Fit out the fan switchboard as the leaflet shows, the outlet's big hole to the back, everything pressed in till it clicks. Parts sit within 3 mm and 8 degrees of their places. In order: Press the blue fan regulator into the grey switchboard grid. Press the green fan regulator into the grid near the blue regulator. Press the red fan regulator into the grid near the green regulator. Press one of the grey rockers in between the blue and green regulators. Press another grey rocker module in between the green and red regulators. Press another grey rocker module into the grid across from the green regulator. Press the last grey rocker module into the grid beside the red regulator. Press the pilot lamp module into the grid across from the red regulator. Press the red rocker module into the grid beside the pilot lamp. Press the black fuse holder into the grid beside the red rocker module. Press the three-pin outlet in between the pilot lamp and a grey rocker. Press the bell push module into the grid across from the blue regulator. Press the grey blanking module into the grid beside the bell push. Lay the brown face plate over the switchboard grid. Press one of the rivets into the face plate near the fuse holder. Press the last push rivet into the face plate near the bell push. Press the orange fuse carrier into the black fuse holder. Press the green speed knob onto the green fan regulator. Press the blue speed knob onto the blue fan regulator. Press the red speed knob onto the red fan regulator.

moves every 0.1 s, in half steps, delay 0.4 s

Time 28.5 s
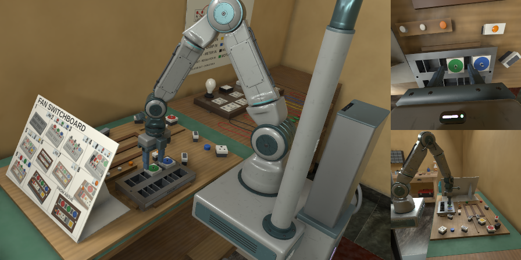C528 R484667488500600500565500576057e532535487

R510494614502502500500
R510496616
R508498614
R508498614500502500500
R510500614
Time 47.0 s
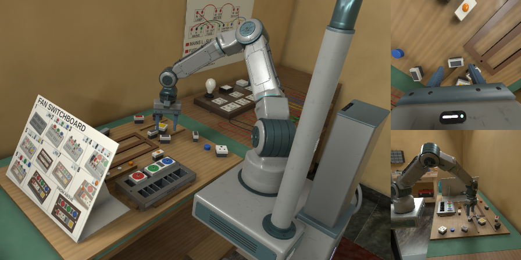C528 R489668551500600500401500488061e559559536

R500526500500494500500
R500536500500492500500
R498536500e492524516
R500528500
R502522500
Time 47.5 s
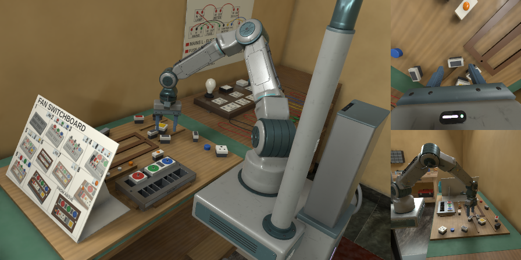C528 R489669551500600500401500486061e559560536

R500514500
R498508498
R500504500500500500460
R500502500500500500460
R500500500500500500460
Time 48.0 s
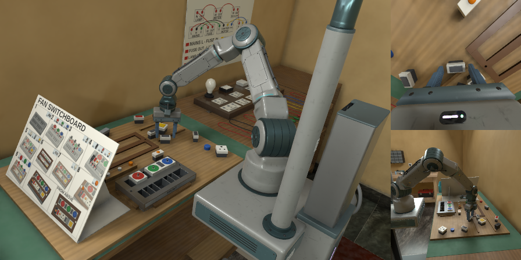C528 R489677551500600500401500483061e558565539

R500500500500500500490
R500488500500500500490
R500466500500500500490
R498444490500504500500
R497430470500512500500
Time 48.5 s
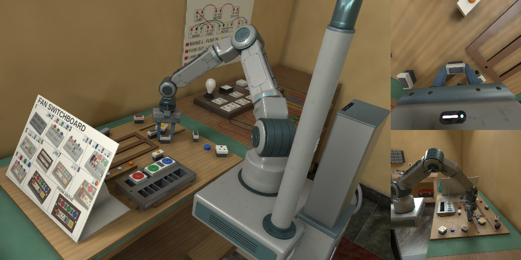C528 R489678551500600500401500483044e557565540

R493434446500520500500
R489448422500528498500
R486466406500534498500
R484476398500536500500
R484484398498538500500e473464451
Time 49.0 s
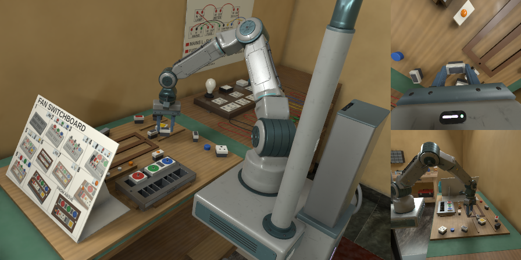C528 R488668549499600500401499487044e559558535

R484488398498542500500e469470453
R484494398498542500500
R486498396500540500500
R486504396500538498500
R486508400498536498500
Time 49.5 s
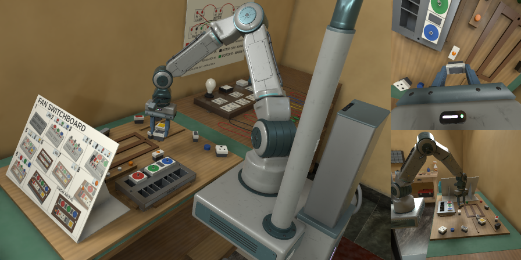C528 R484658521500600500403500523044e553545521

R486512408498532500500
R487516420500526500500
R491522436500518500500
R493528456500510500500
R496522476500506500500
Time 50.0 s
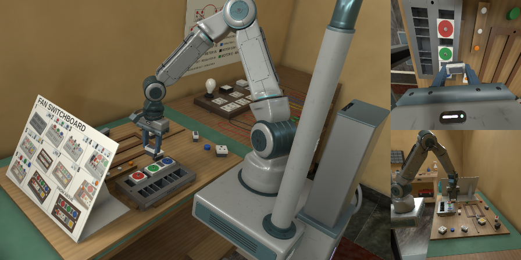C528 R480659493500600500417500556044e542538506

R500510490
hold
hold
R500500502
hold
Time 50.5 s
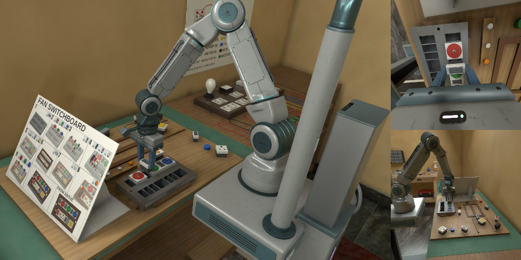C528 R478665480500600500425500566044e533539499

R500502500
R500508500
R500516500
R500520500
R500518500
R500514500
R500514500
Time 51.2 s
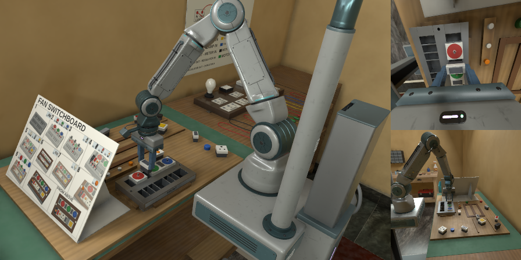C528 R478665480500600500425500566044e532540499

R500514500
R500514500
R500514500
R500516500
R500518500
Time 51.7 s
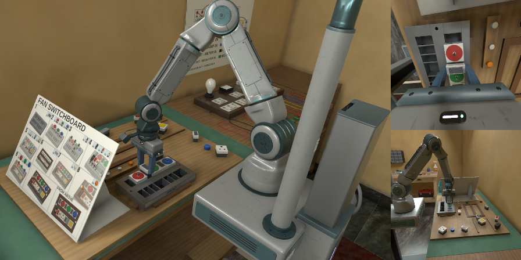C528 R478670480500600500425500566044e528542499

R500518500
R500522500e490516512
R500524500e488518512
R500518500e490510506
R500516500e490508502
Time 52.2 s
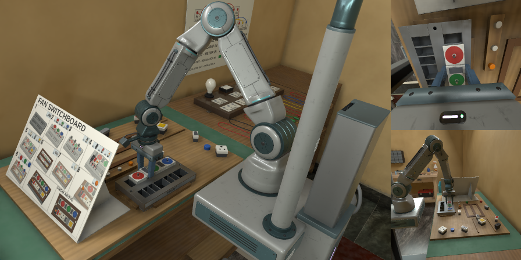C528 R478673480500600500424500566044e526544499

R500506502e498502502
R500498502e504498502
R500496500e504498500
Re502498500
hold
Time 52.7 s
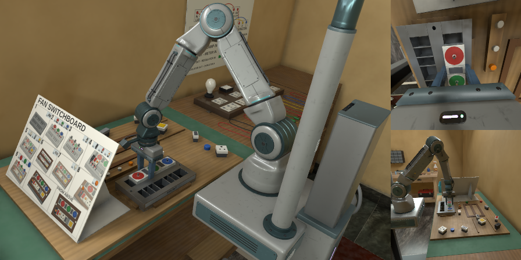C528 R478675480499600501424499566044e525545501

hold
R500496500498500500513
hold
hold
hold
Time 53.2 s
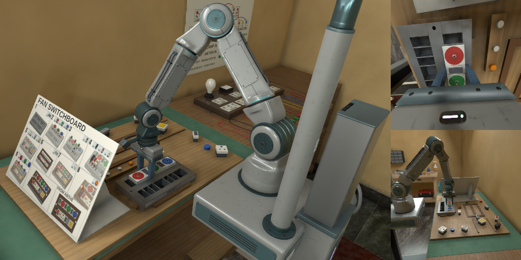C528 R478675480500600500425499566044e525545501

R502496500
R502476504
R506456512500502500500
R519450536500508500500
R535458567500514500504
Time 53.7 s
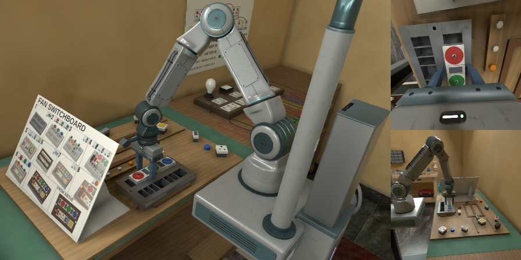C528 R478674480500600500424500566057e526545501

R544468587500520500500
R548478593500524500500
R550486595500526498500
R550490597500528498500
R550494597500530500500
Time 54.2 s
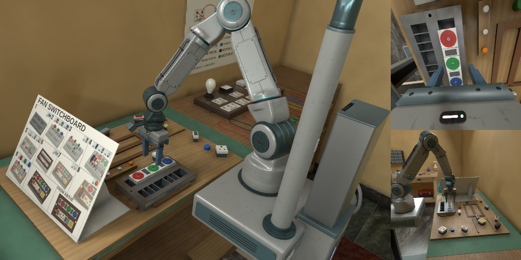C528 R483664491499600500430500571061e537539502

R552496597500530500500
R552498597502530500500
R550500597502530500500
R550504597500530500500
R550508597500528498500
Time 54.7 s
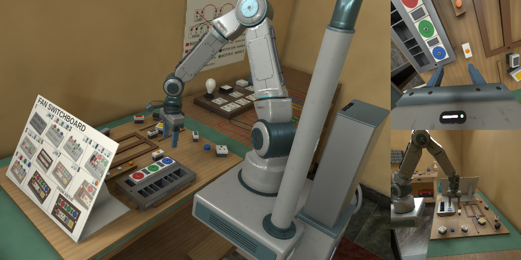C528 R497660517500600499450500587061e552535507

R550510595500526498500e531520537
R550512593500524500500
R546516583500520500500
R537520571502516500500
R525526552502510500500
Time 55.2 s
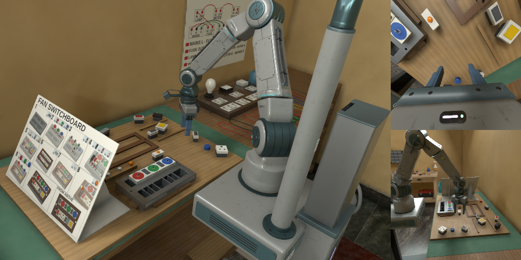C528 R511661543500600499476501597061e562537514

R517526534
R510516516500502500500
R504506504
hold
hold
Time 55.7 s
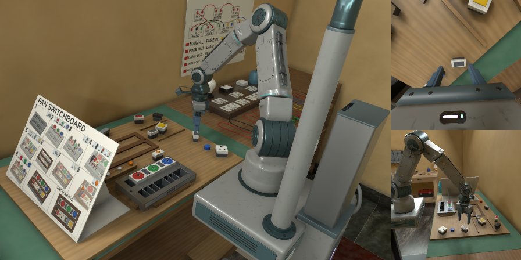C528 R520667562500600499490501600061e568544524

R500518500502498500500
R500534500502496500500
R500538500500496500500
R500532500
R500524498
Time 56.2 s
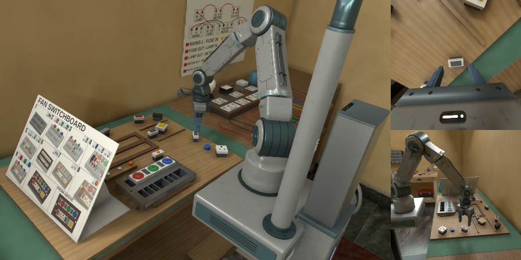C528 R521668563500600500491500600061e568546525

R500518498
R500512500
R500506500
R500502500
hold
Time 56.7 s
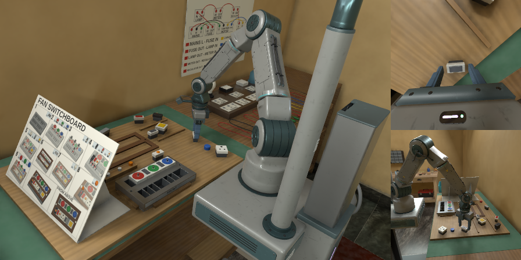C528 R521677563500600500489500599061e566550529

R500500500500500500460
R500500500500500500460
R500500500500500500460
R500500500500500500490
R500496500500500500490
R500474500500500500490
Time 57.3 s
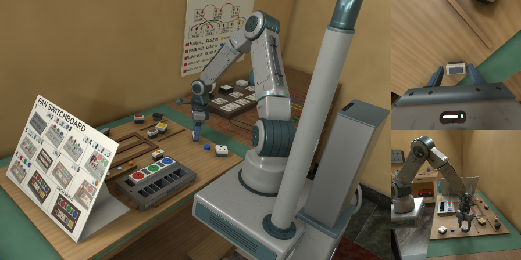C528 R521678563500600500489500599059e565551530

R500450496500498500500
R494436476500494500500
R487432452500488500500
R479444426500482500500
R476460408500478500500e499460448
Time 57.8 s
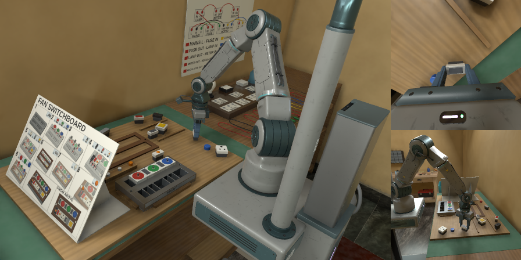C528 R521675563500600500488500599044e566550529

R472474399498476500500
R472480397498474500500
R470486395498470500500
R472490393500470500500
R472494393500470500500
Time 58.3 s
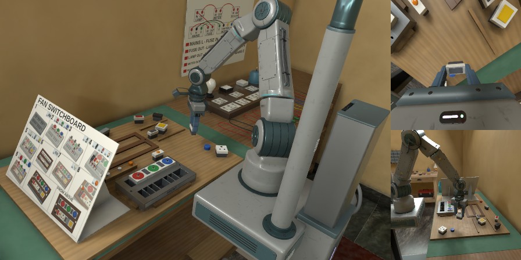C528 R517660545500600501474499596044e567538516

R472496393498470500500
R472500395498470500500
R472504395498472500500
R472506395500474500500
R472510399500476500500
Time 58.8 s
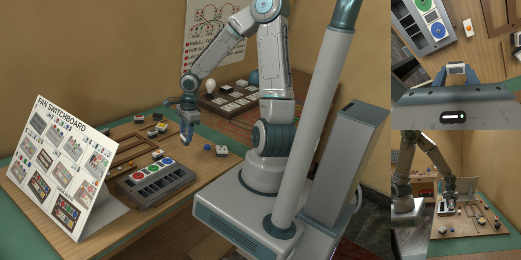C528 R509658517500600501448499586044e563531503

R478516410498480500500e458508489
R479520424498484500500e458512495
R485524444500490500500e456512497
R491526462500494500500
R496518482
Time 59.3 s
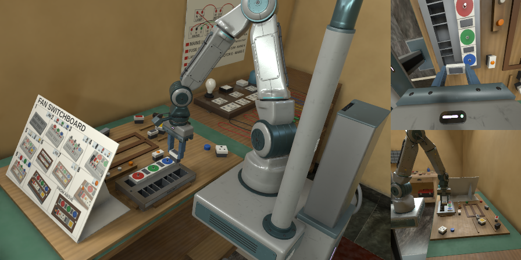C528 R502659489500600500429500570044e553529494

R500506494
hold
hold
R498508502
R500518502500502500500
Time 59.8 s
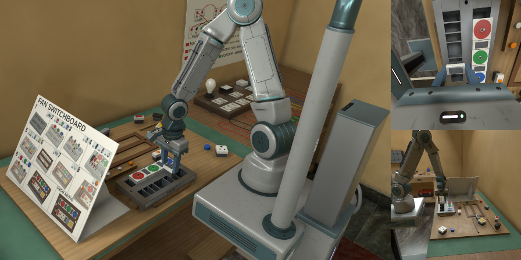C528 R499665478500600500424500565044e543532494

R500520500
R500518498
R500514500
R500514500
R500514500
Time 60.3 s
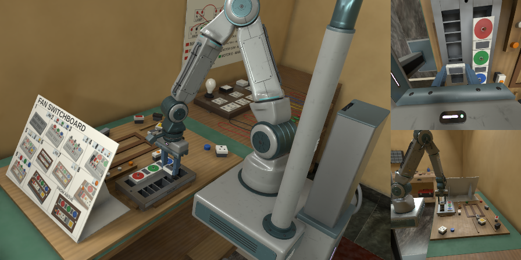C528 R499667478500600500425500566044e541533494

R500514500
R500514500
R500516500
R500518500
R500518500
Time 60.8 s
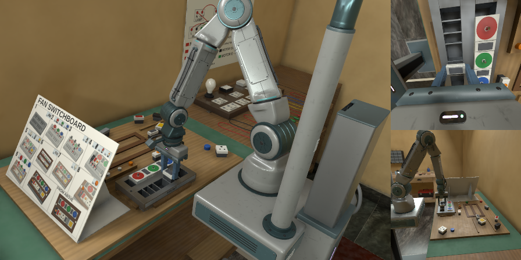C528 R499671477500600500425500566044e537535494

R502520500
R502522500
hold
hold
R500504500
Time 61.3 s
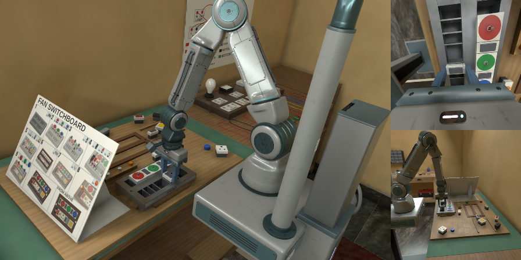C528 R499675477500600500425499566044e533536494

R502496500
R502494500
hold
hold
R500494500500500500513
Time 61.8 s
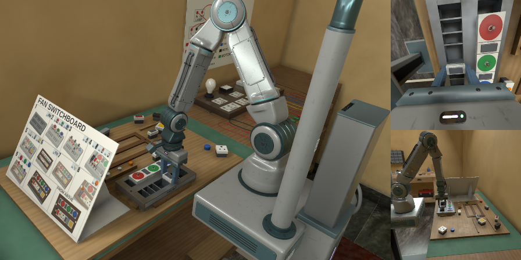C528 R499675477500600500425500566044e532537494

hold
hold
hold
R500488502
R500466504500502500500
R494452522500512500500
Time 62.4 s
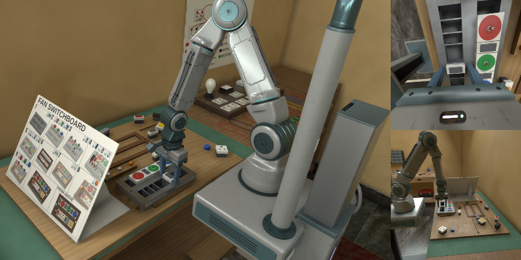C528 R499674477500600500425500566057e533536494

R483454552500524500500
R477464576498536500500
R474474588498544500500
R474482590500548500500
R474488588502550500500
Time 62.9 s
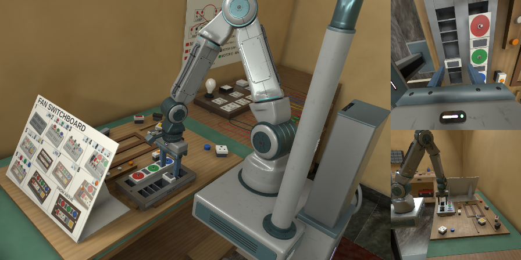C528 R498667481500600500429499570057e540533494

R476492582500550500500
R477496580500548498500
R477498578500548498500
R477498576502550500500
R479500576502550500500e492520526
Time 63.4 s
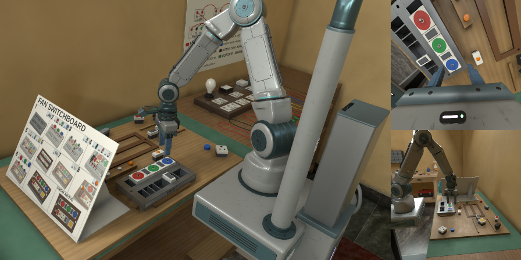C528 R491661504500600500465500594057e547534501

R479500576500548500500
R477504580500548500500
R476504582502548500500
R474508584502548500500
R474512590500548500500
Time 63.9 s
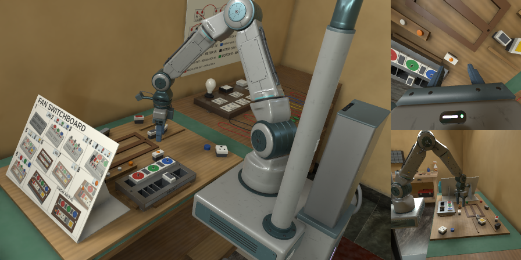C528 R485660525500600500510500599057e544538508

R474516588500544500500
R477518578502536500500
R481522560502526500500
R489526542500516500500
R494522526
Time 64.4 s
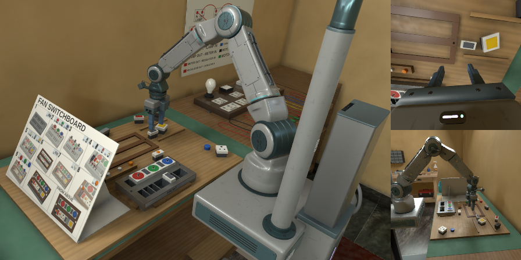C528 R478662548500600499553501585057e539547516

R498510510502502502500
R500502500
hold
hold
R498516498500500500504
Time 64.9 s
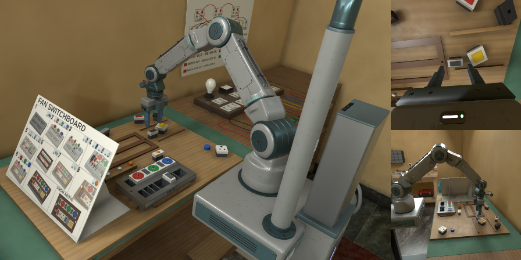C528 R474668560500600499567500574057e534557523

R498532496
R500538496
R502534498
R502524500
R500518502
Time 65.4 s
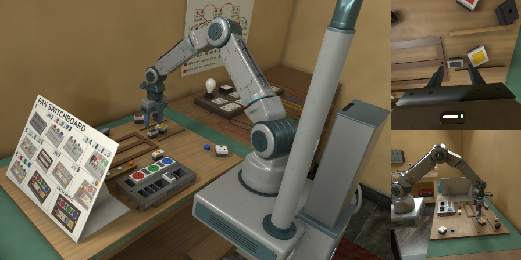C528 R474670559500600500567500574061e533557523

R500512500
R500506500500500500460
R500502500500500500460
R500500500500500500460
R500500500500500500490
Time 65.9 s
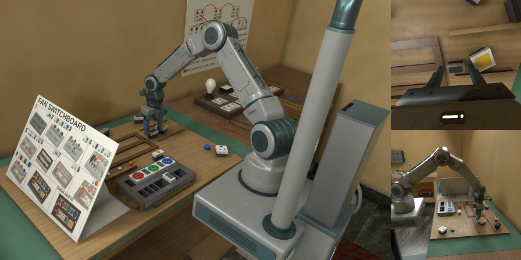C528 R474678559500600500567500574061e531561525

R500496500500500500490
R500476500500500500490
R498450496500498500500
R498434474500486500500e524460480
R497432450500474500500
R493446422500464500500
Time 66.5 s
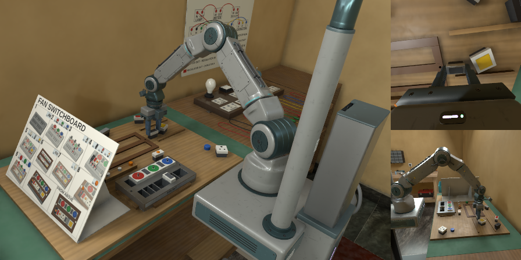C528 R474678559500600500567500574044e531561525

R490462404498456500500
R490476398498450498500
R492482402500450500500
R494486404500450500500
R494490408500448500500
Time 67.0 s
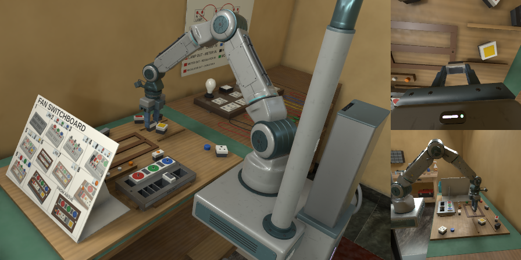C528 R473662546499600500550500587044e536551518

R492494410498448500500
R492494412498448500500
R494496410500450500500
R492498410500450500500
R492502408500448500500e488498486
